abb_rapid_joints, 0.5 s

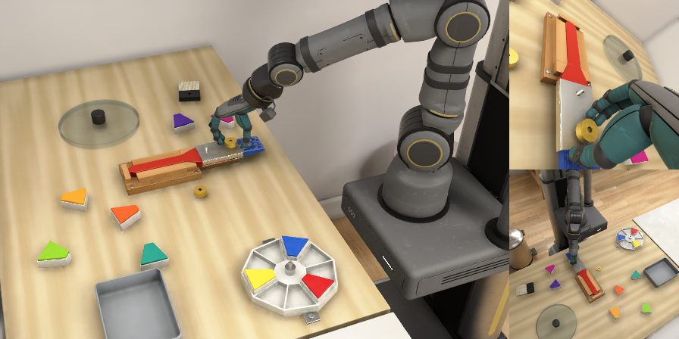R joints 34 -10 8 128 -14 27 23, 400 -173 49, -1 1 -100, 78 -62 -1, 37, tips 12 14 105, 18 64 105, 4 64 105. Torso joints 348. Base. Camera 733 853 843, -27 -73 -63, -94 35 0
MoveAbsJ [34.2,-10.2,8.4,128.0,-14.0,27.5,23.4], vmax, fine, tool0;
g_MoveTo 37.0;
Set_thumb [12.4,14.3,104.7];
Set_index [18.2,63.6,105.3];
Set_middle [3.8,64.1,105.1];
Set_torso [348.3];
Set_base [0.0,0.0,0.0];

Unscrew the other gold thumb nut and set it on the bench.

MoveAbsJ [39.0,4.6,28.6,113.1,-43.6,65.9,103.8], vmax, fine, tool0;
g_MoveTo 37.6;
Set_thumb [12.5,14.0,104.7];
Set_index [18.1,63.7,105.3];
Set_middle [3.9,64.1,105.1];
